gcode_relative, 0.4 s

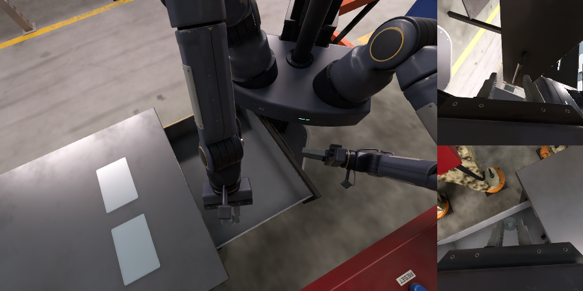R 535 -75 206, 45 21 -87, 42 -91 0, 24. L 217 118 40, 1 -98 -22, 21 -21 96, 50. Camera 571 -55 761, -37 -19 -91, -31 95 -7

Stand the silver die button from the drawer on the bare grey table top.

T1 G91 G1 X11.2 Y-11.7 Z3.4 A0.0 B0.0 C0.0 S0.0
